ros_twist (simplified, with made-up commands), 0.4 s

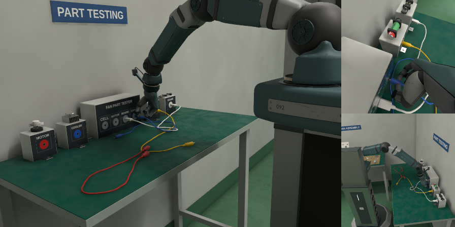R -30 -708 836, 55 -33 -76, -81 0 -59, 1, tips 16 36 106, 19 57 107, 6 46 62. Base. Camera 734 239 1148, -69 -69 -24, -70 71 -3

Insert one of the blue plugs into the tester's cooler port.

twist: {linear: {x: 0.002, y: -0.006, z: -0.004}, angular: {x: 0.00, y: 0.00, z: 0.01}}
gripper: {position: 0.000}
thumb: {thumb_x: 0.004, thumb_y: 0.021, thumb_z: -0.016}
index: {index_x: 0.004, index_y: -0.017, index_z: -0.017}
middle: {middle_x: 0.000, middle_y: -0.003, middle_z: 0.003}
cmd_vel: {linear: {x: 0.000, y: 0.000}, angular: {z: 0.000}}
